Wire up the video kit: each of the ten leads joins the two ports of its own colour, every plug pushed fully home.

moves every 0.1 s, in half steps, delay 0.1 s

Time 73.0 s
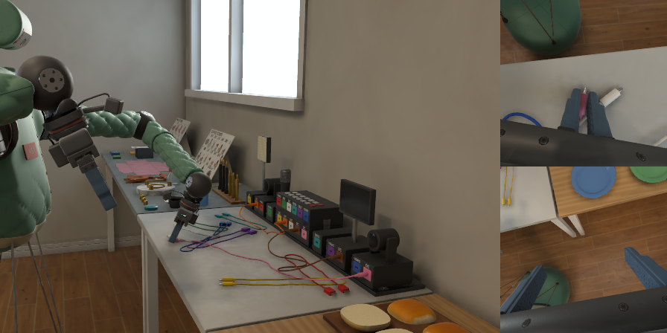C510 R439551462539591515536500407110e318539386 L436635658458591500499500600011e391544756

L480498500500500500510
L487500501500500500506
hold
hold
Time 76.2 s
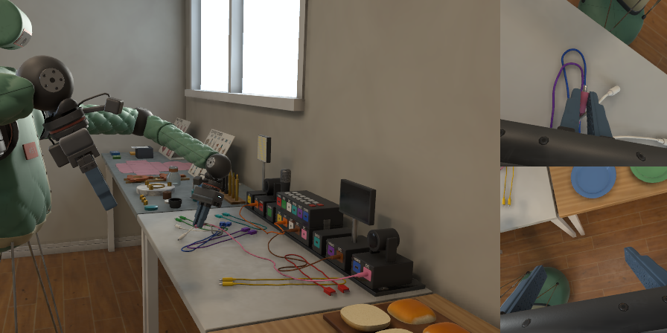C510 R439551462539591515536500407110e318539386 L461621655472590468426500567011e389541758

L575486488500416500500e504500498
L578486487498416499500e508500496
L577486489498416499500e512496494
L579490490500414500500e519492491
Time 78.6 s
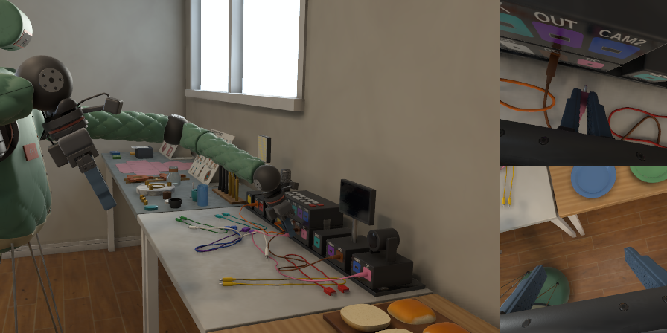C510 R439551462539591515536500407110e318540386 L539624647540590515535500406011e429545726

L532502513
L531500512e520502475
L525498510
L517496507
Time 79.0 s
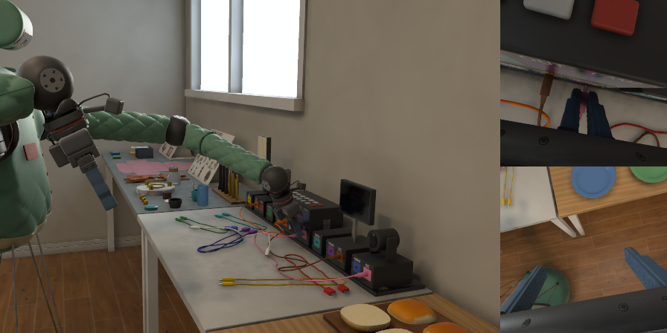C510 R439551462539591515536500407110e318539386 L546625650540590515536500407011e431546723

L510498507
hold
hold
hold
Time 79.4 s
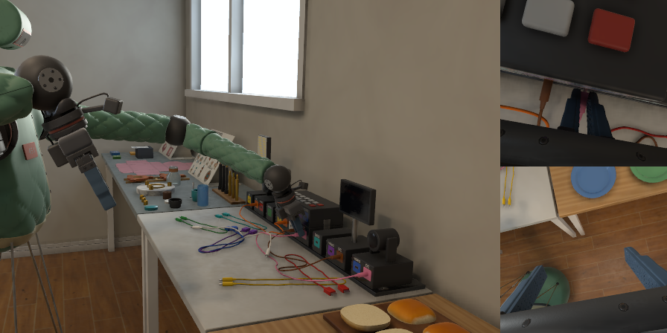C510 R439551462539591515536500407110e318539386 L547625650539591515536500407011e431545722

hold
L505500504
L506500505
hold
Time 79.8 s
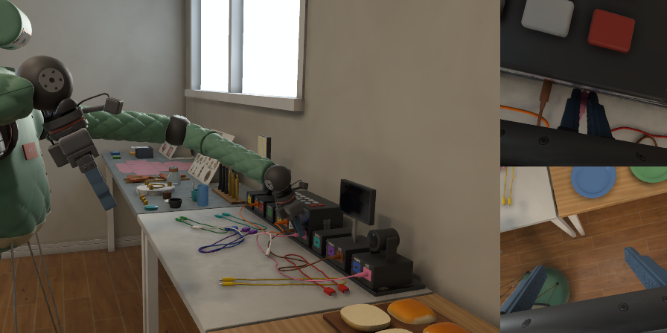C510 R439551462539591515536500407110e318539386 L547625650539591515536500407011e432545722

hold
L505500504
L502500501500500497510
L502500501500500497507
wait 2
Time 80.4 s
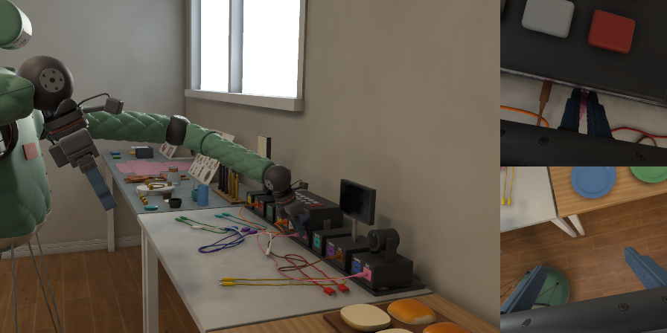C510 R439551462539591515536500407110e318539386 L547625650540591515536500407012e432545722

L496498502500500500500
L490498500
L484498495
L485496497
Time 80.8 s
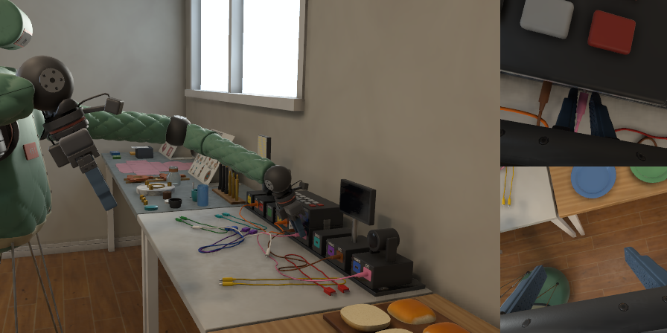C510 R439551462539591515536500407110e318539386 L547625650540591515536500407018e431546722

hold
hold
L497498500
hold
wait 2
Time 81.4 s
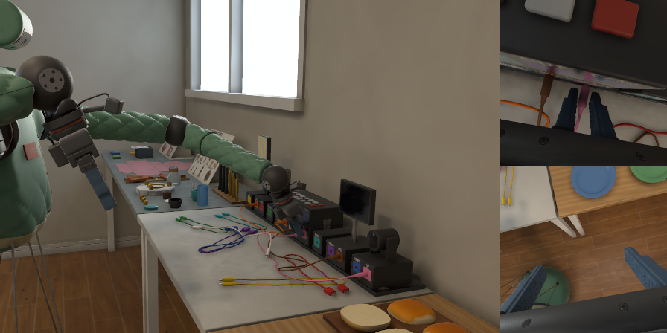C510 R439551462539591515536500407110e318539386 L545625650540591515536500407018e431546723

L496496499500500500482
hold
hold
hold
hold
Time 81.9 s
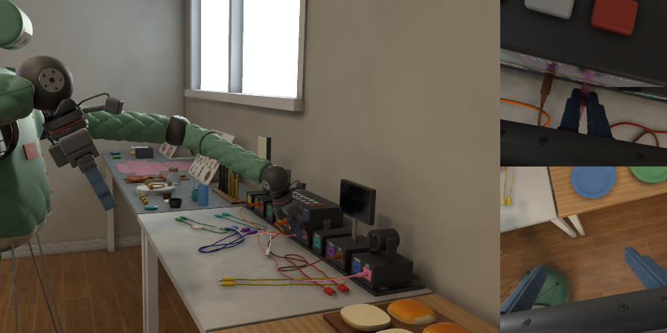C510 R439551462539591515536500407110e318539386 L545625649540591515536500407011e431546723

hold
hold
L504498505
L510498507
L516498509
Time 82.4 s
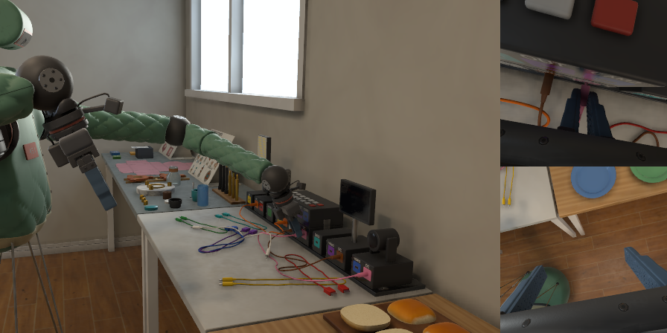C510 R439551462539591515536500407110e318539386 L545625649539591515536500407011e431546723

L520498510
L520498510
L516498509
L517498510
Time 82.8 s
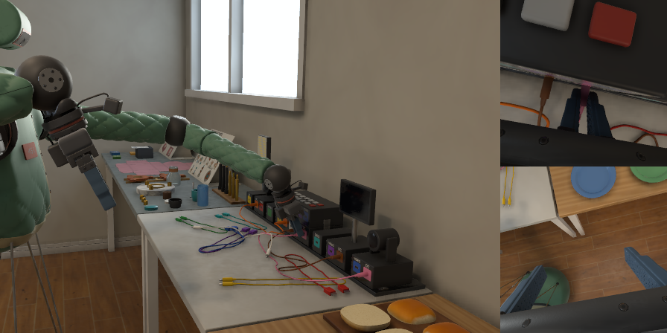C510 R439551462539591515536500407110e318539386 L546625650538591515536500407011e432546722

L516498509
L511498505
L505498504
L503498502e502496497
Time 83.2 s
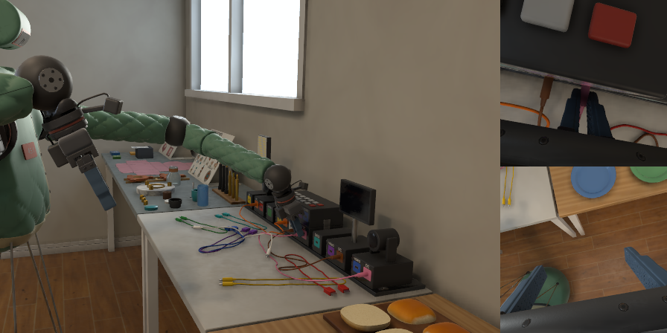C510 R439551462539591515536500407110e319539386 L546625650538591515536500407011e432546722

L500498503
hold
hold
L500498503500500497515
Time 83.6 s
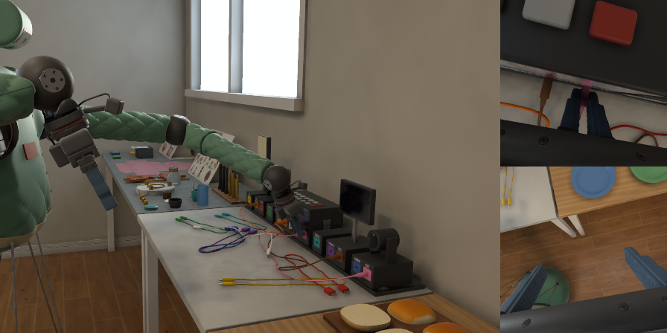C510 R439551462539591515536500407110e318539386 L546625650539591515536500407011e431545722

hold
hold
hold
L493488500
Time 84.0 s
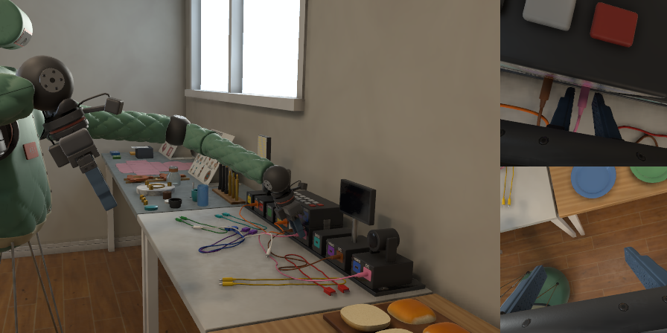C510 R439551462539591515536500407110e318539386 L546625650540590515536499407026e431545723

L485476497
L474460491500508500500
L460450483500524500500
L454454479500544500500e475478531
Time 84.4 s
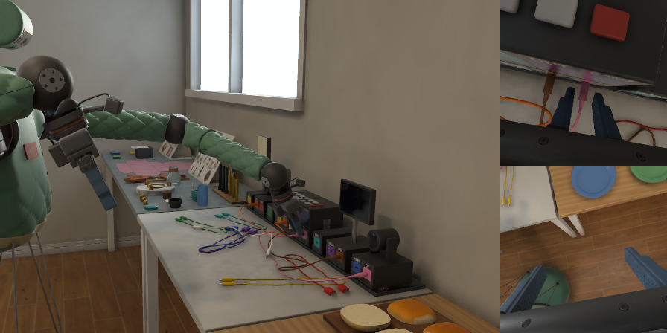C510 R439551462539591515536500407110e318539386 L543621649540590514534500406026e430543725

L455472477500564500500e470484535
L460490476500576500500e473492530
L464500479499578502500e473504527
L466500478499578502500e476506522
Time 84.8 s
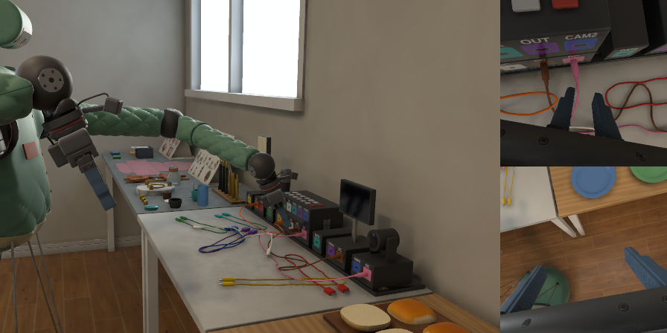C510 R439551462540591515536500407110e318539386 L534615644543590497493500400026e423539733

L466500478498578499500e485502514
L464504479500578500500
L465500480500578500500
L464502479500578500500
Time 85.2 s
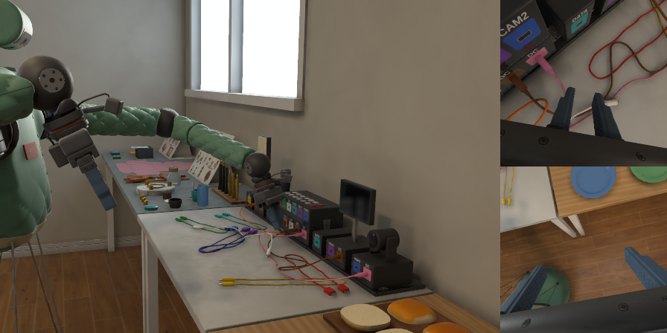C510 R439551462539591515536500407110e318539386 L528616639534591475440500420026e418540737

L464504479500578500500
L465506480500578500500e513522485
L467510481498574499500e516524482
L472518484498558499500e516524482
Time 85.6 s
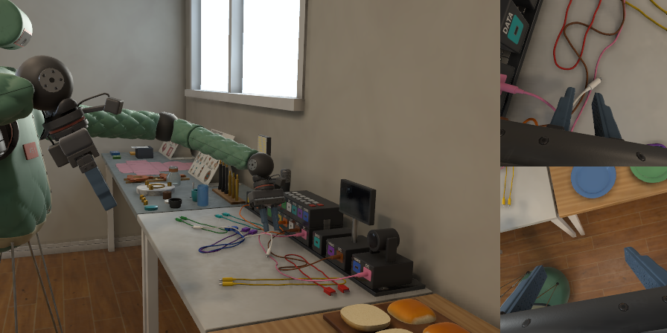C510 R439551462539591515536500407110e318539386 L520618635515591460406500465026e418544737

L483528493500532500500
L491524499500514500500
hold
hold
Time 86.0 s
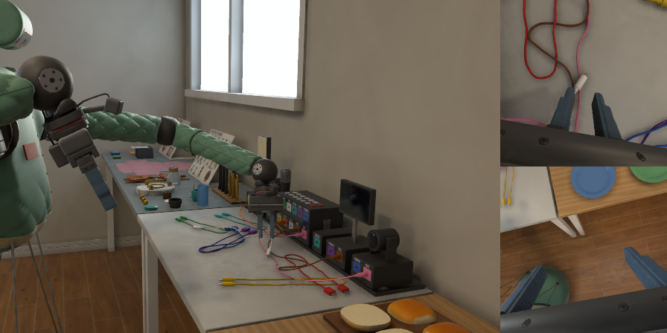C510 R439551462539591515536500407110e318539386 L517623632503590457400500492026e419548735

hold
L499498502
L501502498507508500500
L504510491522522501500
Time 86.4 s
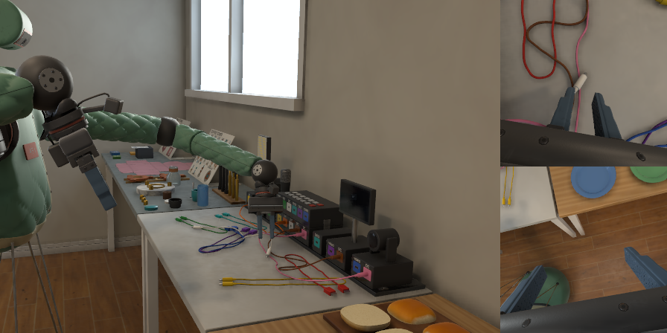C510 R439551462539591515536500407110e318539386 L517623632503591458400500493026e419548735

L507520480536538499500
L508530476545548493500e575472421
L507534480537542493500e559480432
L501532491521522495500e533500457
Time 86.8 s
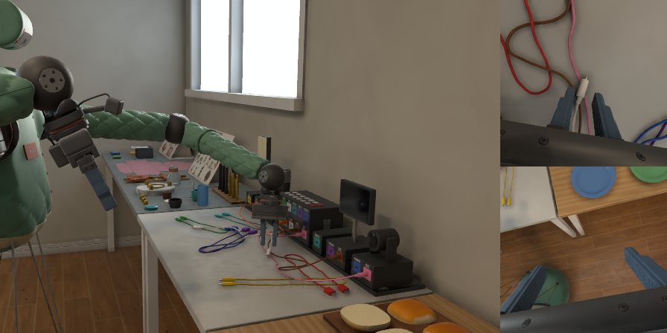C510 R439551462539591515536500407110e318539386 L519629628497598483402501521026e430544724

L499524502e515510479
L496510505
L498500503500500500474
hold
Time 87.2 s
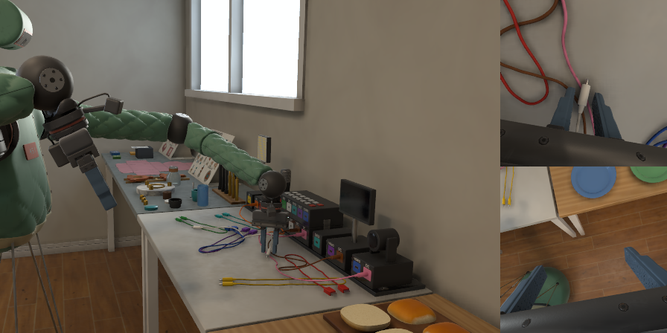C510 R439551463539591515536500407110e318539386 L519633628497599488404500527026e434543720

hold
hold
hold
hold
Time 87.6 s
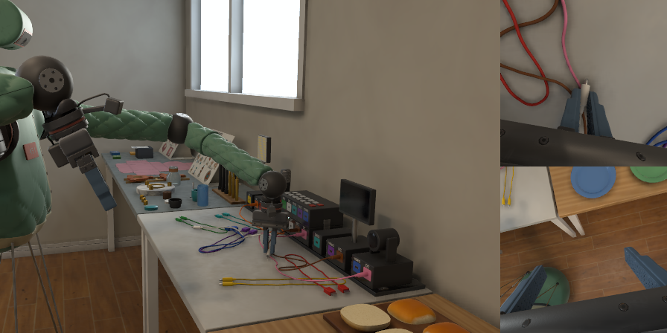C510 R439551462539591515535500407110e318539386 L519633627497599488404500527011e434543720

L499478502
L499456502500498500500
L499430509497486500500
L498422520494470501500
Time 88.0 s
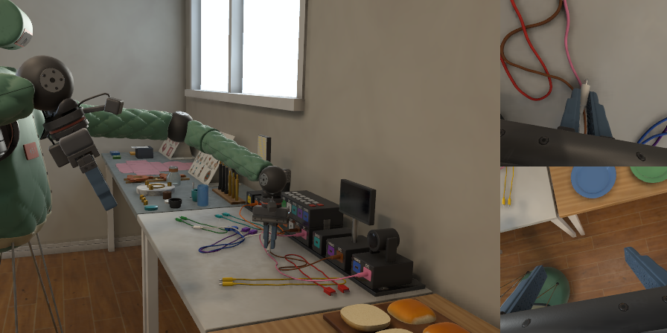C510 R439551462539591515536500407110e318539386 L519629628497599488404500526011e434541720

L500438534490448500500e471478536
L500466547484428501500e464492543
L502486551481418499500e455506549
L504492552484416495500e454514546
